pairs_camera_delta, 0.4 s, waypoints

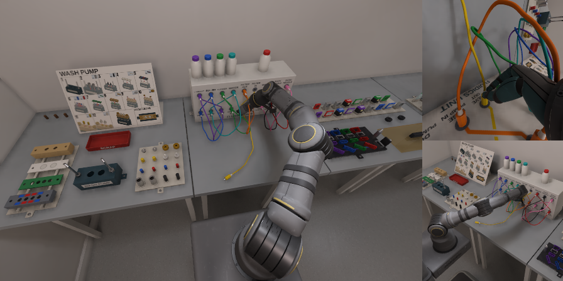R 158 -150 890, 1 -8 100, -88 48 4, 0, tips 15 30 105, 14 45 105, 5 37 57. Base. Head -10 51. Camera 675, 0 -63 -78

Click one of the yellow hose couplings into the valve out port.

position x=+35 y=-6 z=-39 rotation rx=+0.1 ry=+0.0 rz=+0.0 grip=+11 thumb thumb_x=-3 thumb_y=-8 thumb_z=-1 index index_x=-1 index_y=+11 index_z=+0 middle middle_x=+0 middle_y=+0 middle_z=+5 | base forward=+0 left=+0 turn_left=+0.0
